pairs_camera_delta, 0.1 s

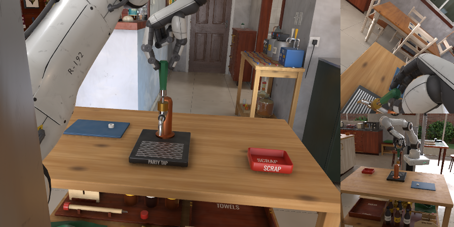R -17 -149 841, -3 93 35, -99 -8 12, 20, tips 21 47 176, 34 88 178, 9 88 178, -14 61 80, -31 59 72. Camera 443, 3 -94 -34

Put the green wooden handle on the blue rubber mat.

position x=+0 y=-2 z=-2 rotation rx=-1.0 ry=-0.2 rz=-0.4 grip=-14 thumb thumb_x=+2 thumb_y=+27 thumb_z=-10 index index_x=-3 index_y=-13 index_z=-4 middle middle_x=+0 middle_y=-12 middle_z=-5 ring ring_x=+0 ring_y=+0 ring_z=+0 little little_x=+1 little_y=+0 little_z=+0
